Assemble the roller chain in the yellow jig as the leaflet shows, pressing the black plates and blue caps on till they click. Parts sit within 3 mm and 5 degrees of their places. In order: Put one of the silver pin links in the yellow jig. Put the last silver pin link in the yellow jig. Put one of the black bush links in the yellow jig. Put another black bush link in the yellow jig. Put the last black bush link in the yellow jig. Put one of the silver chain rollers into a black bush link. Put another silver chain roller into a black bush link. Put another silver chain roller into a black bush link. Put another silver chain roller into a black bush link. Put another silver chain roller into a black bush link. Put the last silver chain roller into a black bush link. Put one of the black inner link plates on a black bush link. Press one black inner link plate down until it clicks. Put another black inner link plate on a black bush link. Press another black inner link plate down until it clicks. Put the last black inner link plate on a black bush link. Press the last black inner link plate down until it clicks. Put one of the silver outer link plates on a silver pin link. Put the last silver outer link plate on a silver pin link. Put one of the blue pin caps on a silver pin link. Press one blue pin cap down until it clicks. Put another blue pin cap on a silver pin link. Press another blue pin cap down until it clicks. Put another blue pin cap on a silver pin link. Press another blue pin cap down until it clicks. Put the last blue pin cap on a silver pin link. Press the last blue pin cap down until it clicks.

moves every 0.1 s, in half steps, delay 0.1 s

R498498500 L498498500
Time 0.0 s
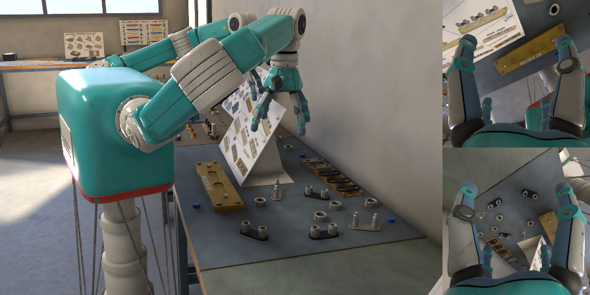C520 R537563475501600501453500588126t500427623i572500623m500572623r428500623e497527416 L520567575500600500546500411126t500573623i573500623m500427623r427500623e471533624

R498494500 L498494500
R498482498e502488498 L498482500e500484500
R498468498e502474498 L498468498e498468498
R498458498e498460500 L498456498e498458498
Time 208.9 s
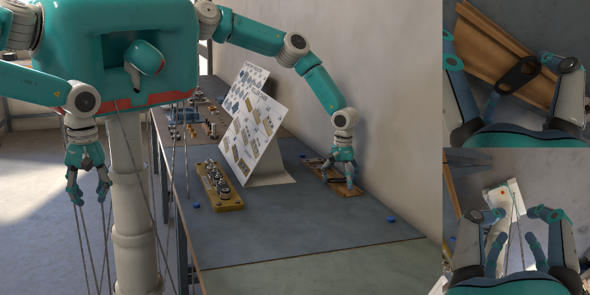C520 R432596452500600500410500543045t500471623i529500623m500529623r471500623e377512416 L604642569500600500400500491083t500547624i596500608m500451623r405500610e562537599

Lt500477495i495500504m500534491r505500504
Li495500504m500532492r505500504
Lt500472493i495500504m500536489r504500503
Li495500504
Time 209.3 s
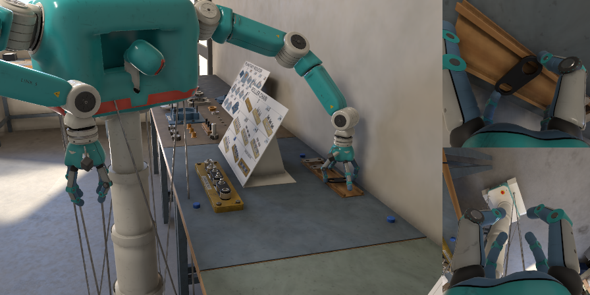C520 R432596452500600500410500543045t500471623i529500623m500529623r471500623e377512416 L604642569500600500400500491078t500546623i591500613m500454623r412500616e562537599

Li494500504r502500501
L498494500t500474494i494500504
L498472500i494500504
L494450497i494500503r499500499
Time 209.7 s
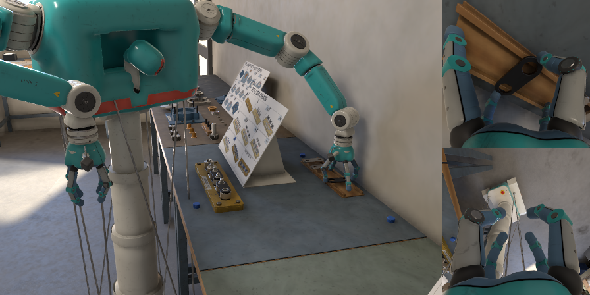C520 R432596452500600500410500543045t500471623i529500623m500529623r471500623e377512416 L604641569500600500400500491078t500546623i585500617m500454623r417500619e562537599

L468444484500506500500
L435450469500512500500
L418460459500514500500i497500502
L413470454500516500500i496500502
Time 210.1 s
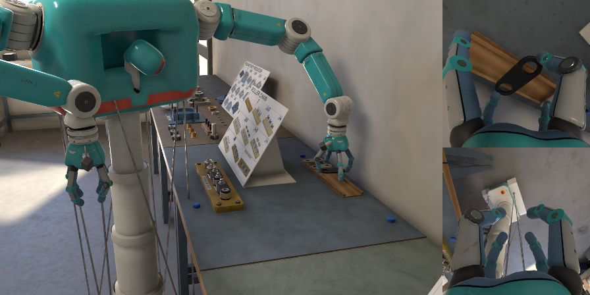C520 R432596452500600500410500543045t500471623i529500623m500529623r471500623e377512416 L595630564500600500400500496078t500546623i579500620m500454623r419500620e564526604

L413472452500516500500
L413472452500516502500i499500500e506482487
L413472450500516502500i499500500
L413474448500516502500
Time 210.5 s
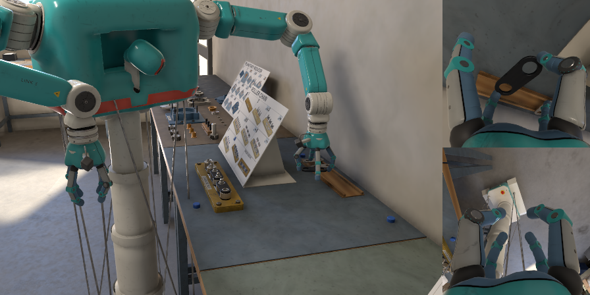C520 R432596452500600500410500543045t500471623i529500623m500529623r471500623e377512416 L576625553500600500400500509078t500546623i576500622m500454623r419500620e565521604

L413474448500516500500
L415472446500516500500
L417474447500516502500
L417474447500518502500
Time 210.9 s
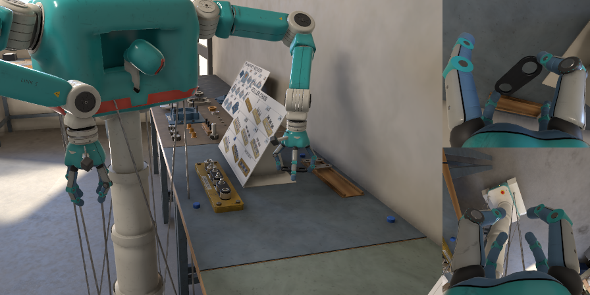C520 R432596452500600500410500543045t500471623i529500623m500529623r471500623e377512416 L558619541500600500402500521078t500546623i575500622m500454623r419500620e566521599

L415472446500516500500
L415472446500516500500
L415474448500516500500e500514432
L419474449500516500500
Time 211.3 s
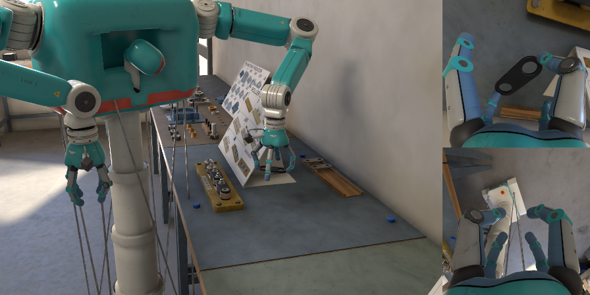C520 R432596452500600500410500543045t500471623i529500623m500529623r471500623e377512416 L539614529500600500406500533078t500546623i575500622m500454623r419500620e567525588

L432478458500514502500
L451482468500510502500
L473490485
L490496497
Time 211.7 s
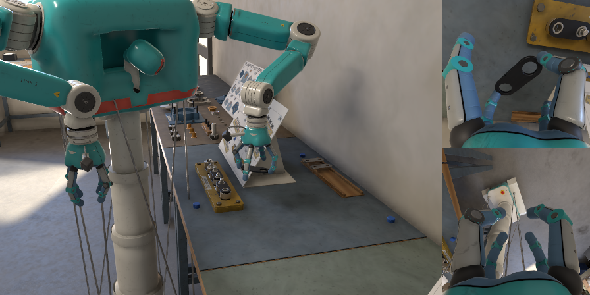C520 R432596452500600500410500543045t500471623i529500623m500529623r471500623e377512416 L527610520500600500409500542078t500546623i575500622m500454623r419500620e566528575

hold
hold
B500500501
B500500509
B499500523
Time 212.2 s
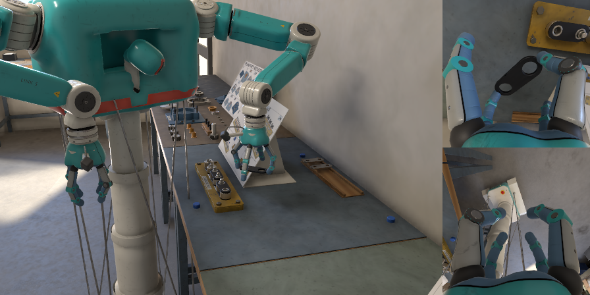C520 R432596452500600500410500543045t500471623i529500623m500529623r471500623e377512416 L526610520500600500409500542078t500546623i575500622m500454623r419500620e566528574

L500496504 B499500540
R499496504 B499501553
B499503562
B499505567
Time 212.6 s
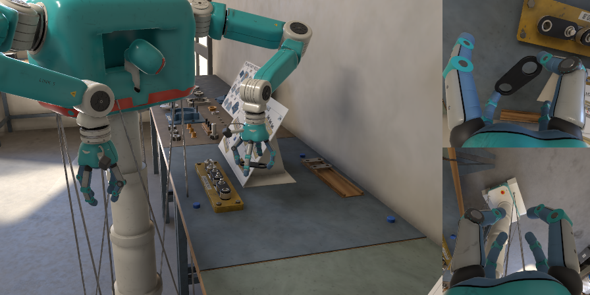C520 R440596452500600500406500533045t500471623i529500623m500529623r471500623e390512411 L527610530500600500405500532078t500546623i575500622m500454623r419500620e561528587

L502498501 B499506569
R500498500 L499498502 B499508564
B499511554
B499513543
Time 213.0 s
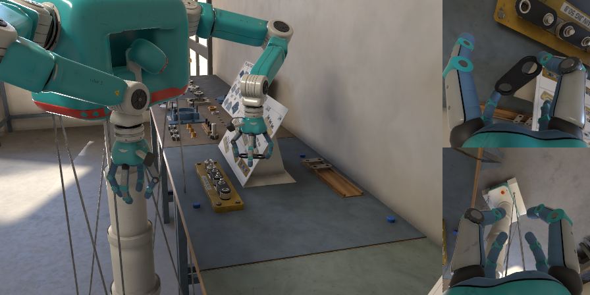C520 R457596455500600500401500514045t500471623i529500623m500529623r471500623e415512404 L527610548500600500401500513078t500546623i575500622m500454623r419500620e549528611

L501498498501500498500 B500514528
hold
R498498499 L499496497
hold
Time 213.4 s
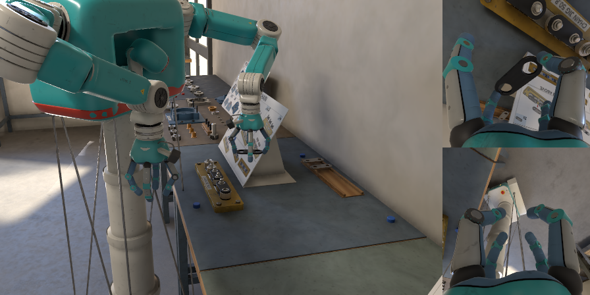C520 R465596457500600500400500505045t500471623i529500623m500529623r471500623e428512403 L526610556500600500400500504078t500546623i575500622m500454623r419500620e542528620

hold
hold
hold
hold
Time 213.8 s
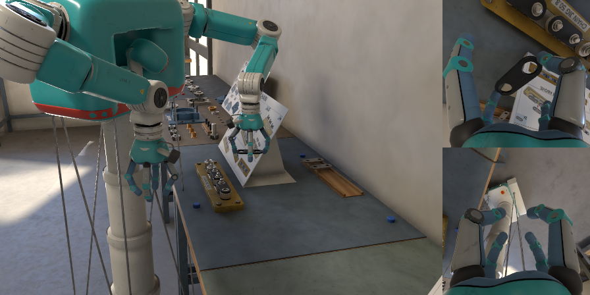C520 R465596456500600500400500505045t500471623i529500623m500529623r471500623e428512403 L526610556501600500400501504078t500546623i575500622m500454623r419500620e542528620

hold
hold
hold
B500500500 E498503
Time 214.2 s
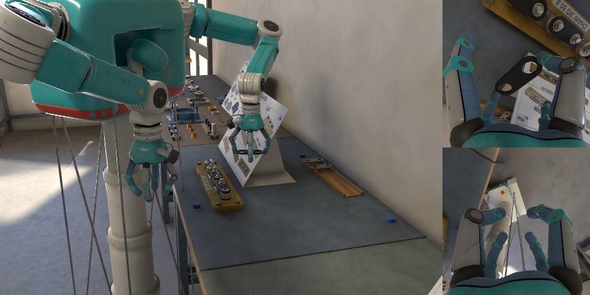C520 R465596456500600500400500505045t500471623i529500623m500529623r471500623e427512403 L526610555501600500400500504078t500546623i575500622m500454623r419500620e543528619

E490520
E477545
E468564
E468564
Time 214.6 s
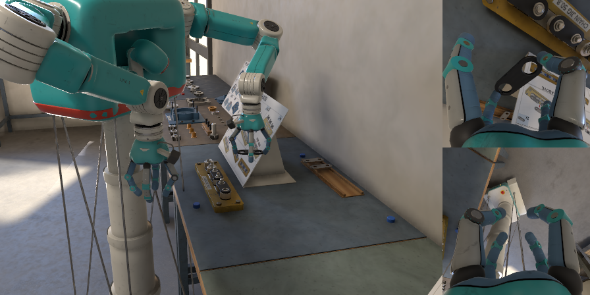C520 R465596456500600500400500506045t500471623i529500623m500529623r471500623e427512403 L527610555500600500400500504078t500546623i575500622m500454623r419500620e543528619

E478543
hold
hold
hold
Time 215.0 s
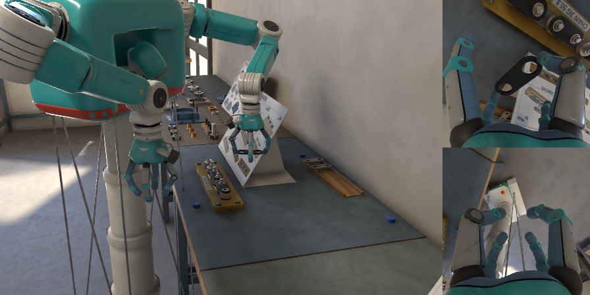C520 R465596456500600500400500506045t500471623i529500623m500529623r471500623e427512403 L526610555500600500400500504078t500546623i575500622m500454623r419500620e543528619

hold
hold
hold
L481502487500514500500
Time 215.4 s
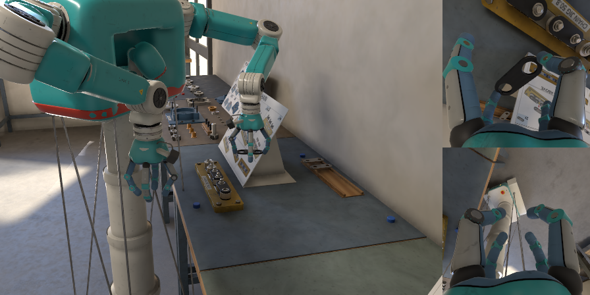C520 R465596456500600500400500506045t500471623i529500623m500529623r471500623e427512403 L526610555500600500400500504078t500546623i575500622m500454623r419500620e543528619

L462508476500532500500
L448514479500546500500
L441516494500554500500
L441518523500560500500
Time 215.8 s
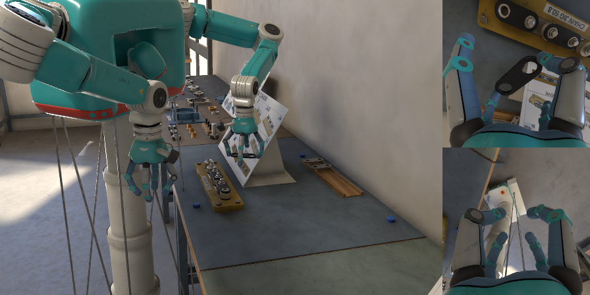C520 R465596456500600500400500506045t500471623i529500623m500529623r471500623e427512403 L520612551500600500403500525078t500546623i575500622m500454623r419500620e543531614

L447520553498560499500
L452520574497558501500
L456518588499556502500
L456516593500556500500
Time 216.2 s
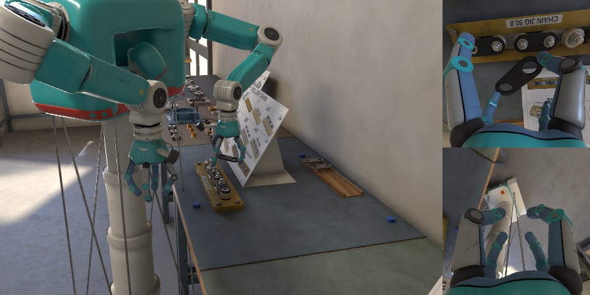C520 R465596456500600500400500505045t500471623i529500623m500529623r471500623e427512403 L508617561501600499424501565077t500545623i575500622m500455623r419500620e542533616

L456516593500556500500
L458518593502554501500
L461520586500552500500
L470526566500540500500
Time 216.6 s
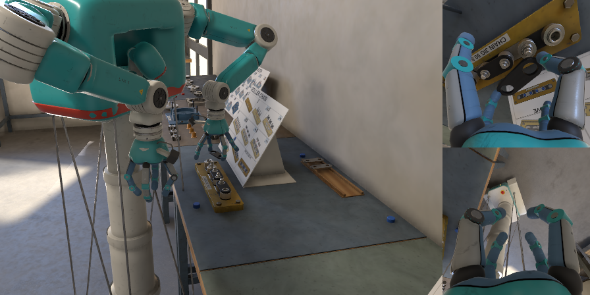C520 R465596456500600500400500506045t500471623i529500623m500529623r471500623e427512403 L498622581500600500458500591077t500545623i575500622m500454623r419500620e539532629

L481530542500524500500e491512514
L491520520500512500500
hold
hold
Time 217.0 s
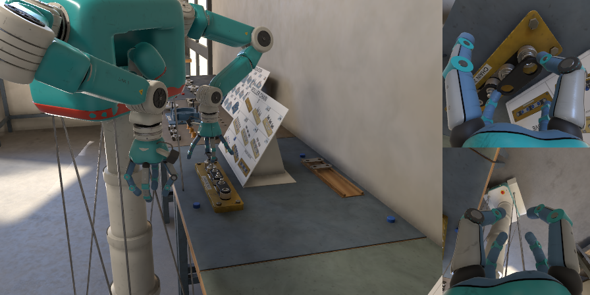C520 R465596456500600500400500506045t500471623i529500623m500529623r471500623e427512403 L494627591500600499478501598077t500545623i575500622m500454623r419500620e536533633

hold
L496498501503504491500
L491502501506510483500
L493506502
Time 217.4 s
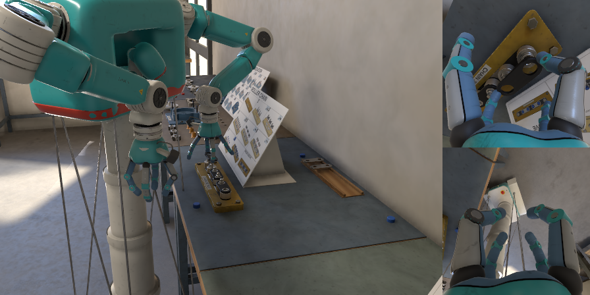C520 R465596456500600500400500506045t500471623i529500623m500529623r471500623e427512403 L494628591503600500479500598077t500545623i575500622m500454623r419500620e536535632

L497508501500502500500
L502510501498500506500
L502512501497500508500
L500510500
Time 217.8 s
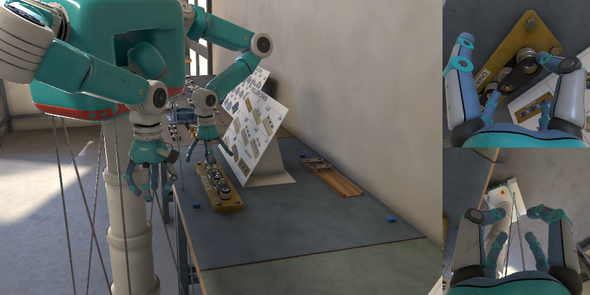C520 R465596456500600500400500506045t500471623i529500623m500529623r471500623e427512403 L493630591506600501483500598077t500545623i575500622m500454623r419500620e536538631

L499508502
L499506502
L502504501
L502502501
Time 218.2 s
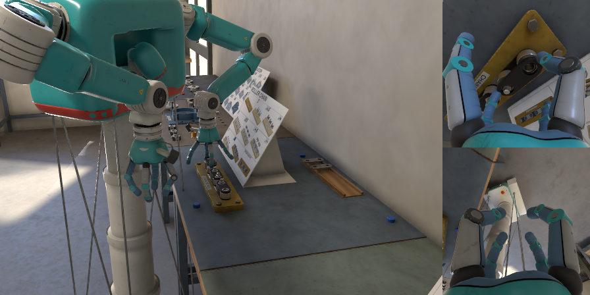C520 R465596456500600500400500506045t500471623i529500623m500529623r471500623e427512403 L493632591504600501483500598077t500545623i575500622m500454623r419500620e536538631

L498500499
hold
L494498500
L492498499501500498500
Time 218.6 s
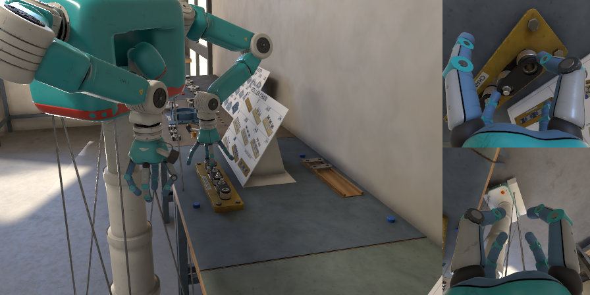C520 R465596456500600500400500505045t500471623i529500623m500529623r471500623e427512403 L493633591504600500483500598077t500545623i575500622m500455623r419500620e536538631

L492500497501500496500e494514504
L495500496500500494500e477524528
L500500500501500492500e458532551
L502498501e447534560
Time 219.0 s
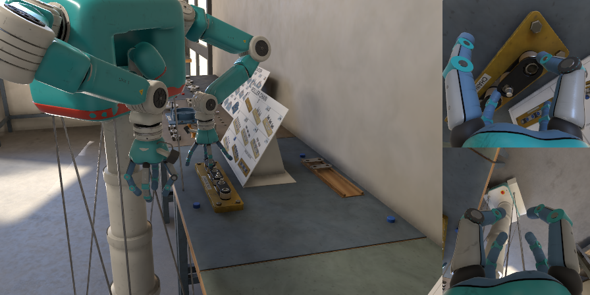C520 R465596456500600500400500505045t500471623i529500623m500529623r471500623e427512403 L492633591506600501483500598077t500545623i575500622m500455623r418500620e533542633

L504498501501500496500e450528557
Le467518533
hold
hold
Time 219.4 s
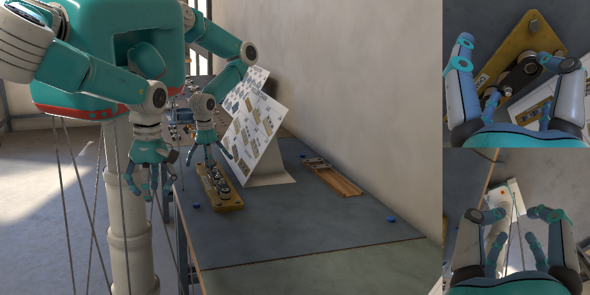C520 R465596456500600500400500505045t500471623i529500623m500529623r471500623e427512403 L493633591509600502483499598077t500545623i575500622m500455623r418500620e523547644

L500494500
L500490500
L500484500
L497480501
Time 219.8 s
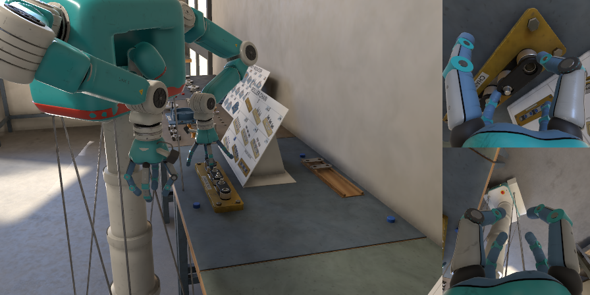C520 R465596456500600500400500505045t500471623i529500623m500529623r471500623e427512403 L493632591509600502483500598077t500545623i575500622m500455623r418500620e523547644

L497480501
L499480502
L500486500
hold
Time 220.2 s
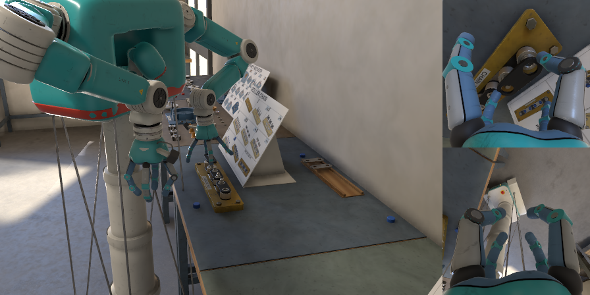C520 R465596456500600500400500505045t500471623i529500623m500529623r471500623e427512403 L493629591509600502483500598077t500545623i575500622m500455623r418500620e524545645

hold
hold
L497500497499502497500e469522523
L498502499502502494500e440538542
